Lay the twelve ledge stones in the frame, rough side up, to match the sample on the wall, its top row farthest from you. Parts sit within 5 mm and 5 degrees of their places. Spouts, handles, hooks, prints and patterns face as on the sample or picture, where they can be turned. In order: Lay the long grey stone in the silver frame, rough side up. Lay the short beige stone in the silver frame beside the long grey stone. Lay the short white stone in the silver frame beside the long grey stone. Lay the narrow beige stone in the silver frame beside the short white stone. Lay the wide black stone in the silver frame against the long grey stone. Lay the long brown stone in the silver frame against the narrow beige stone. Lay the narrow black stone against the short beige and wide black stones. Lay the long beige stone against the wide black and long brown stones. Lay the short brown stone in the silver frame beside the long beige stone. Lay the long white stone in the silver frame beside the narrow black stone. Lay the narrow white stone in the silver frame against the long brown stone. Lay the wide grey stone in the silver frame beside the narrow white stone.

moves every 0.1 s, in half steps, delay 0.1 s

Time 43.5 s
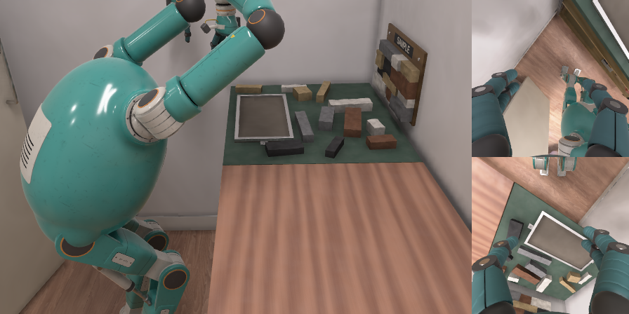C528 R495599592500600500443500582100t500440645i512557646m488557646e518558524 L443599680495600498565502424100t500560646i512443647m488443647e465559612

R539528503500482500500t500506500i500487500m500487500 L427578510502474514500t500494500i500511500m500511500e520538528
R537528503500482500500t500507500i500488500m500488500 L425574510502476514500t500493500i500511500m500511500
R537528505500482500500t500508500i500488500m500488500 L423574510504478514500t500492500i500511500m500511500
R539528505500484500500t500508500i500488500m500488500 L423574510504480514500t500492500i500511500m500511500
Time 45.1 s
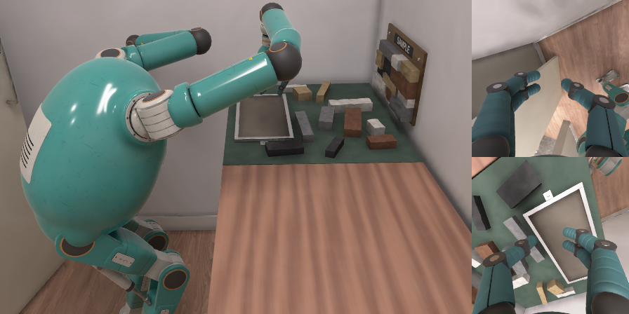C528 R528624595499600500409499542042t500469645i512528646m488528646e528577521 L372661693454589505579543457034t500526645i512475646m488475646e465597655

R537528505500484500500 L418564521504510518500
R537528503500482500500 L418564521502512518500t500501500
R539528503502482500500 L420566519502514518500
R539528505500482500500e502514502 L420568517502518518500
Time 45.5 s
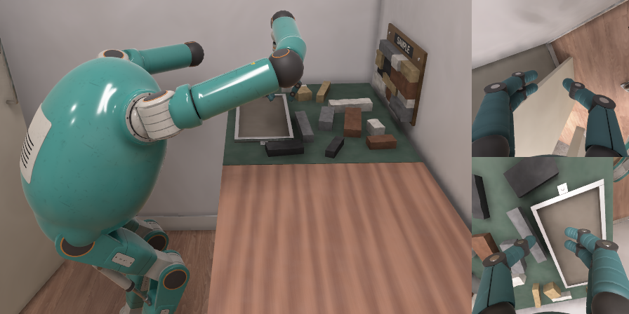C528 R537630595500600500404500529045t500468646i512530647m488530647e530582522 L354676697444582511570554453040t500529646i512472647m488472647e457612667

R539526505500482498500e501510510 L424570516500522518500
R537526505500484498500e501512508 L425572516496524519500
R537528503500484500500 L429576514494528519500
R539528503500482500500 L434580507493530519500
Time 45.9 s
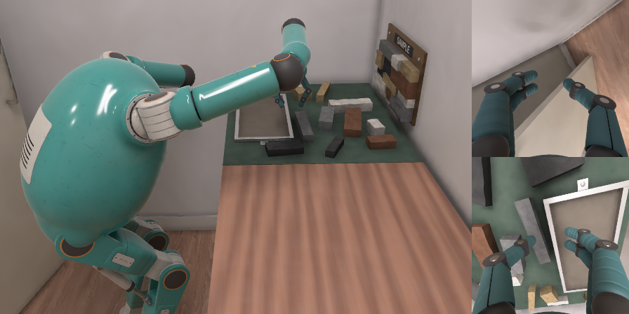C528 R546637596500600500401500515045t500468646i512530647m488530647e531586524 L334693701435573521550562439040t500529646i512472647m488472647e443642669

R539526503500482500500 L441580500490530517500
R535524503500484500500 L453576494490528514500e444618429
R529522504502488500500 L466568490491526509500e446610414
R521516503502490498500 L476552489493520507500e453586422
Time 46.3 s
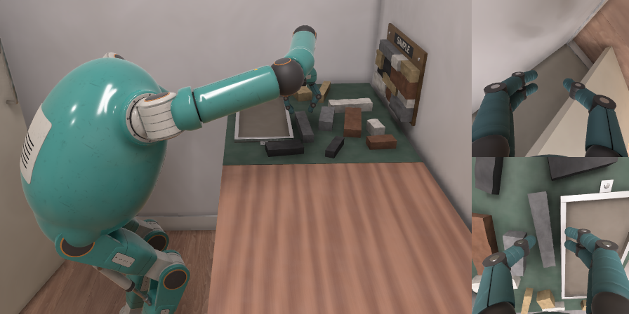C528 R554642597499600500400499503045t500468646i512530647m488530647e531589527 L323710701432567530529561426040t500529646i512472647m488472647e432668655

R514512500500492498500 L485538490495512505500e464560440
R508506501 L495518495496506501500e479530466
L500506498e492510489
R500500500
